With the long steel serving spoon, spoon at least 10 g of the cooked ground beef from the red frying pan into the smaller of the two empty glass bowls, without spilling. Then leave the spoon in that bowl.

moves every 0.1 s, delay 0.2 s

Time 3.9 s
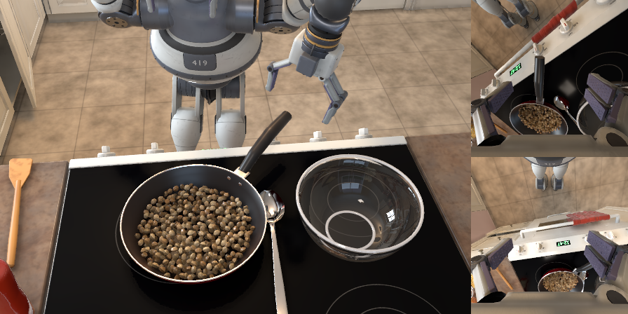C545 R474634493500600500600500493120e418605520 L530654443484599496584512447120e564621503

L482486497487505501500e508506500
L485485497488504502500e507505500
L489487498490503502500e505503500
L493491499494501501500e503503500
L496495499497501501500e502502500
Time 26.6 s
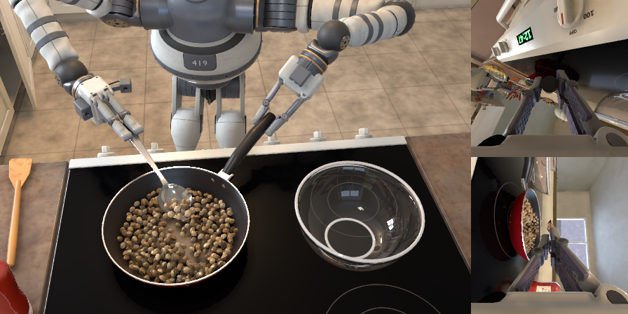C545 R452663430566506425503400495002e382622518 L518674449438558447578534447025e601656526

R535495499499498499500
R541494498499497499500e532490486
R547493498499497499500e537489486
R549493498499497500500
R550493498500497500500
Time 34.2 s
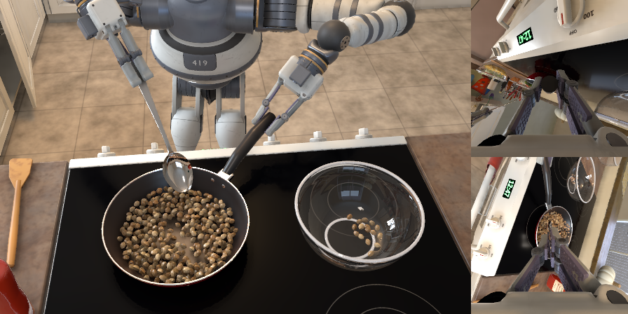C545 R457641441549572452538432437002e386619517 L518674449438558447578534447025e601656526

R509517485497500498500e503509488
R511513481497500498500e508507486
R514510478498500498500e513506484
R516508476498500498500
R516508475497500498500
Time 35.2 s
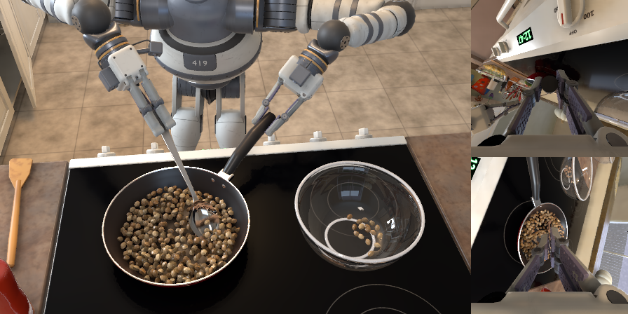C545 R469653422554563445534423445002e395627504 L518674449438558447578534447025e601656526

R499514500492501495500
R497514504492500495500
R497514505492500495500e486502507
R497513504492501495500e490499507
R496512501491502495500e497492508
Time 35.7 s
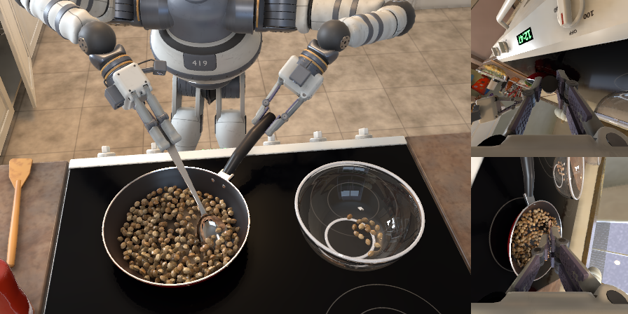C545 R470660420559551437527415456002e389628506 L518674449439558447578534447025e601656526

R499514504492499495500
R506519511495496496500
R501516509494498496500e468553489
R494511505491500495500
R491508505490500494500
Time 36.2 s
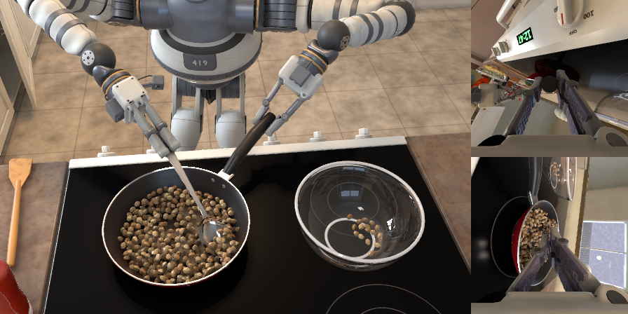C545 R470667423562538432520408468002e383635506 L518674449439558447578534448025e601656526

R493505509491500494500e479551501
R491503512492500494500e479550506
R488499515492500495500e482541510
R487494518493500495500e482531515
R487488521493500496500e483525517
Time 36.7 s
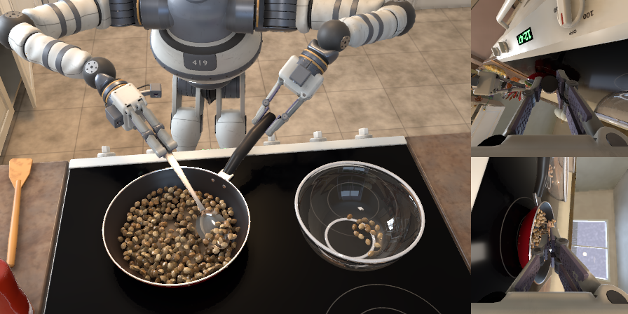C545 R466670427565522427511402481002e371660508 L518674449439558447578534447025e601656526

R487487521492499495500e484524518
R489487518493499496500e487520516
R492489512495500497500e492514511
R496494506497500498500e496507506
R499498502
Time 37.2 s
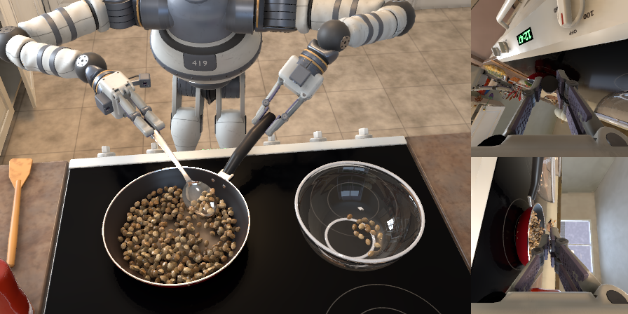C545 R459665437566509425505400493002e364670515 L518674449439558447578534447025e601656526

hold
hold
hold
hold
R504499499 L500500500500500500531
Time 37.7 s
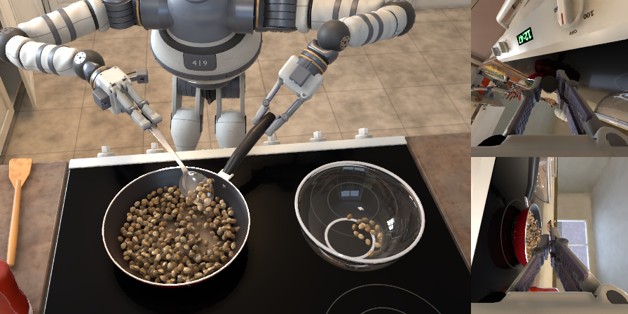C545 R459664438566507425503400494002e364670516 L518674449439558447578534447025e601656526

R508499498
R514498497499499499500e510510488
R520497497499498499500e515514484
R526496496499498499500e521517479
R532494495499498500500e526517476 L501499500
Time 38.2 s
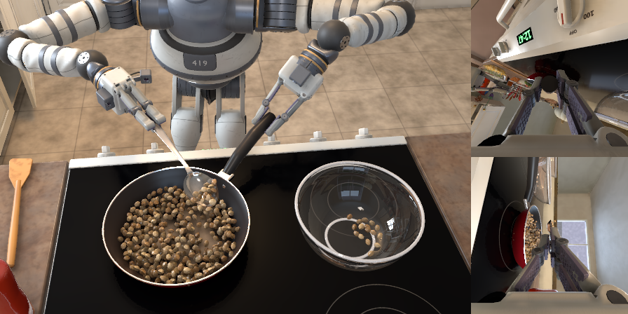C545 R463663437567506426503400494002e367673512 L518674449439558447578534447025e601656525

R539495493499497500500e532513472 L503498503
R544492492499497499500e536506472 L507493506
R548492492499497499500e539501472 L513489511
R550491492499497499500e542498474 L518483515
R551493492500496499500e543497476 L525483516
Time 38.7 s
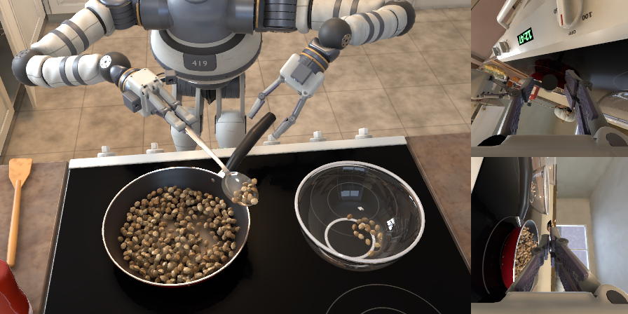C545 R481661434570506429503400495002e383677498 L520672450439558447578534447056e602656528

R551492492499496499500 L530482515
R549493492499497500500 L537485512
R547492492499497500500 L540488509
R543492493499497499500 L534492506
R537494494499497499500 L524496503
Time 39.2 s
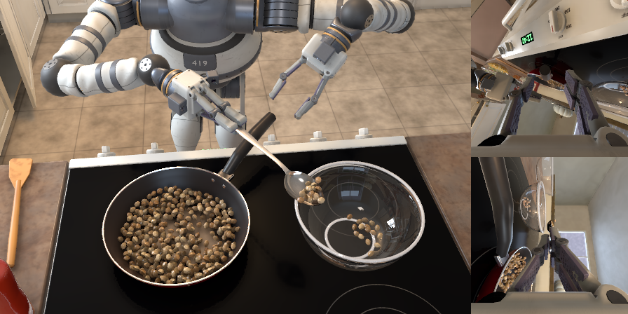C545 R506657429574506433504400495002e405674488 L534664457439558447578534447056e605662538

R529495495 L512498501
R523496496 L505499500
R517497497500499499500
R512498498
R506499499
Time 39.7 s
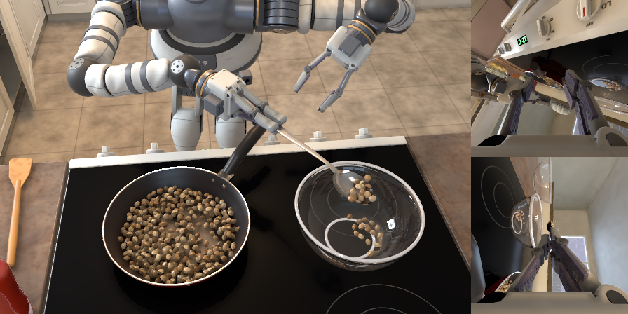C545 R522655426576505435503400496002e418672486 L543662459438558447578534447056e605664541

R502499499499500500500
hold
hold
hold
R500501500500500503500
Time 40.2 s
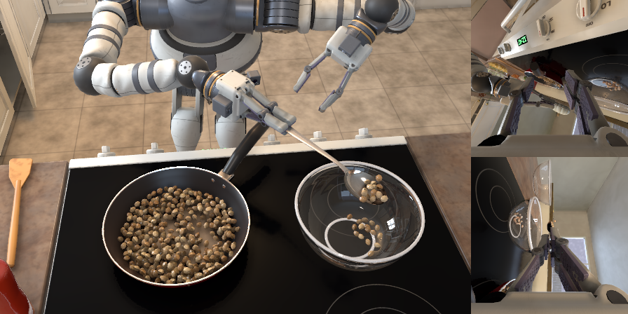C545 R524654426577505436503400495002e420671486 L543662459439558447578534447056e605664541

R500503500501499506500
R501506499502498511500
R501508497503498515500
R500506497498496520500
R499504497493494523500
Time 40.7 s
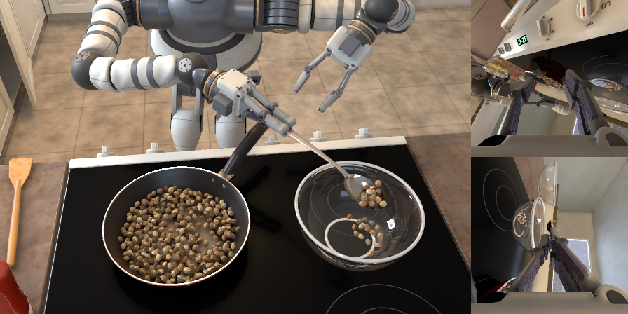C545 R524656426577515438514401493002e420662486 L543662459438558447578534447056e605664541

R499501497486492526500
R499499497481490528500
R498498497478488529500
R498498497478487529500
R499498497477487530500
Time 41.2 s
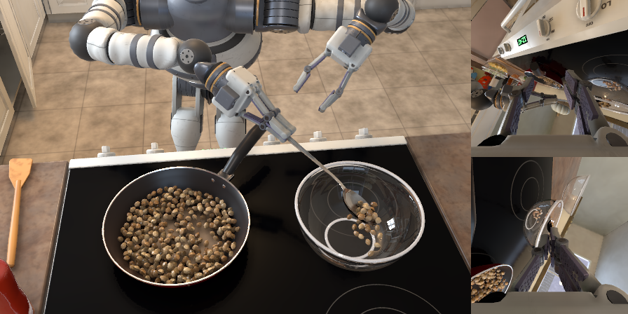C545 R524657424573537442554417516002e424645489 L543662459438558447578534447056e605664541

R500497498475487530500e515489504
R500497498474486530500
R500497499473485530500
R500498498472484531500
R500496499473485530500
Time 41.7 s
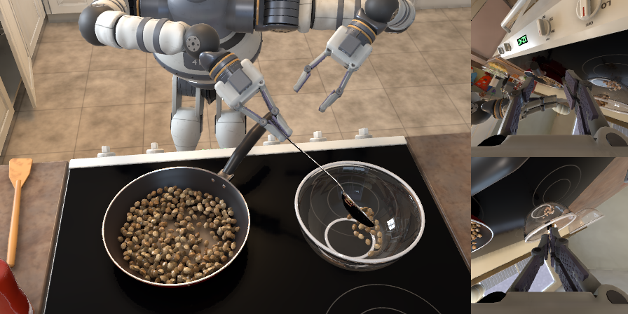C545 R524656423564549441576467556002e430639492 L543662459438558447578534447056e605663541

R500497499478487526500e509494504
R500498500483490519500
R500499499
R500497500499501499500
R500501500511507486500
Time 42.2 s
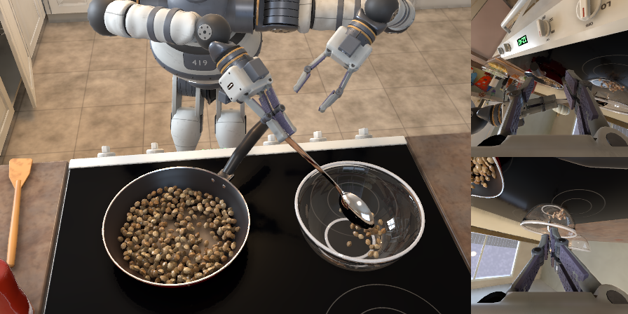C545 R524656423556551435564524573002e434636493 L543663459439558447578534447056e605664541

R500503501521512476500
R499503501528516467500
R500503501532519463500e488513493
R502503500534520462500
R503503499535521464500
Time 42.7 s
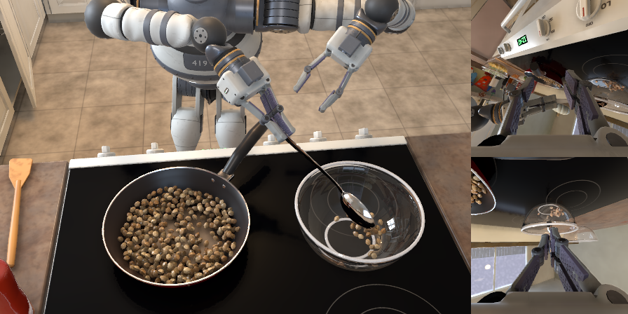C545 R524656423562550439576479561002e430639492 L543662459438558447578534447056e605664541

R505501498534522467500e502510496
R507501497534522470500
R508501496534521472500
R508503496532520473500
R507503496525516478500
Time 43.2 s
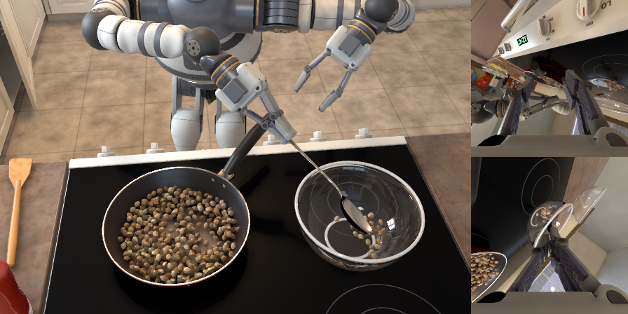C545 R526657422568547444558418502002e431644490 L543662459438558447578534447056e605663541

R507506496517511485500
R505509495509506492500
R505511495
R504509496
R503506497
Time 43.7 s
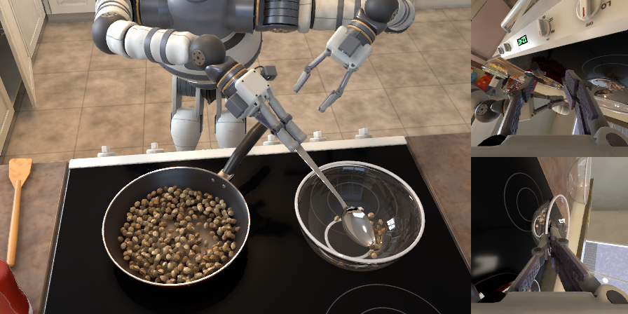C545 R529660420569547445530412463002e435646490 L543662459439558447578534447056e605663541

R501503498
hold
hold
hold
hold
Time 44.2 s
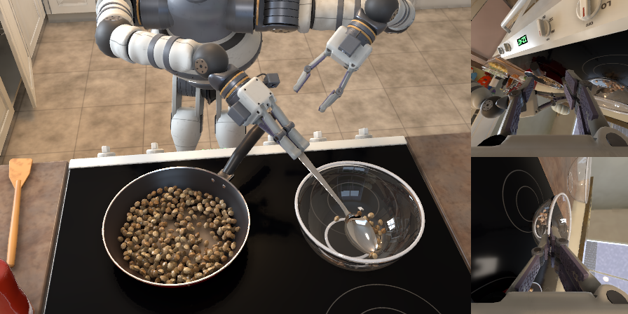C545 R530662419569546445530412464002e436647490 L543662459439558447578534447056e605663541

hold
hold
hold
hold
hold
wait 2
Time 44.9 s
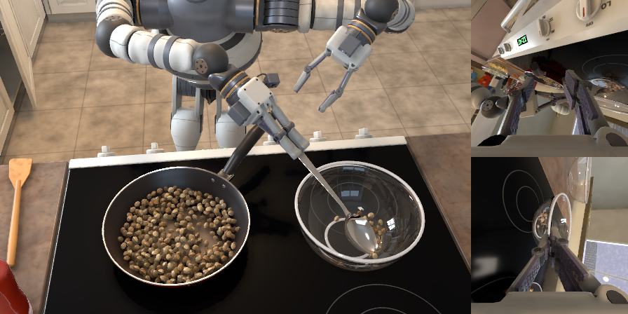C545 R530662419569546445530412464002e436647490 L543662459438558447578534447056e605663541

hold
hold
R500501500501500501517
hold
hold
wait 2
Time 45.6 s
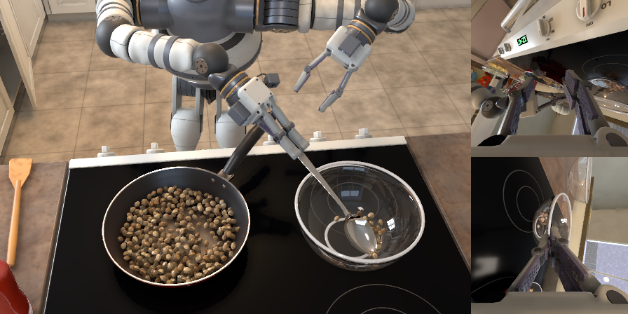C545 R530663419569547445530412463013e437647490 L543662459438558447578534447056e605663541

hold
R498498502
R493495505
R487491510e481494498
R481487515
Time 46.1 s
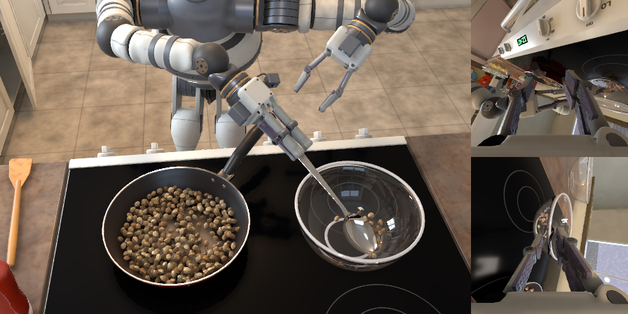C545 R530662419569547445530412463023e435646490 L543662459438558447578534447056e605663541

R478482517
R478476517
R481473515
R486475512
R491481508
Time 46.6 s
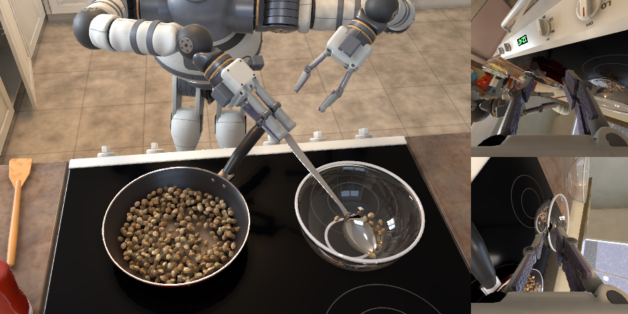C545 R520654427569547445530412463023e422640491 L543662459438558447578534447056e605663541

hold
hold
hold
hold
R500499500
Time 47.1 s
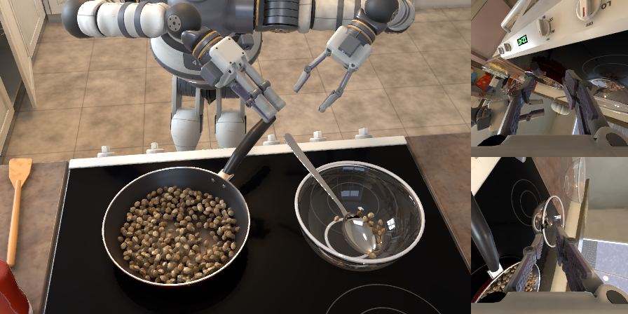C545 R517648429569547445530412463023e420637492 L543662459438558447578534447056e605663541

hold
hold
hold
hold
hold
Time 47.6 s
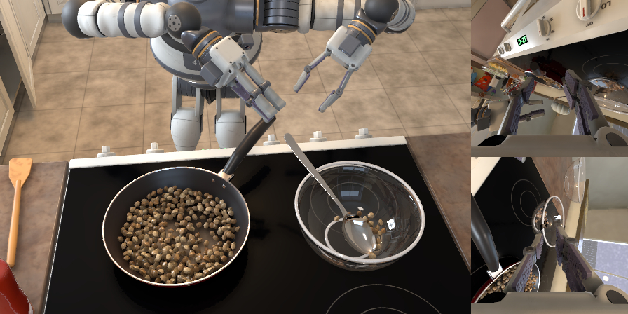C545 R517647429569547445530412463023e420637492 L543662459438558447578534447056e605663541

hold
hold
hold
hold
hold
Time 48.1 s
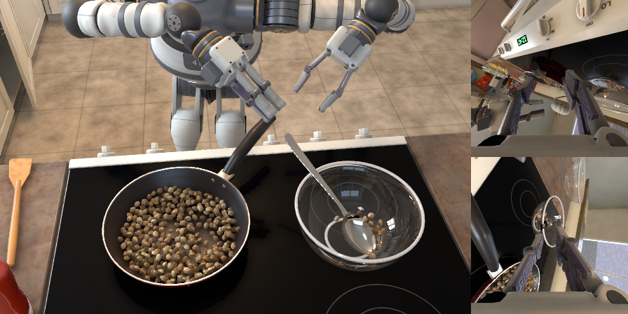C545 R517647429569547445530412463023e420637492 L543662459438558447578534447056e605663541

hold
hold
hold
hold
hold
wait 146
done
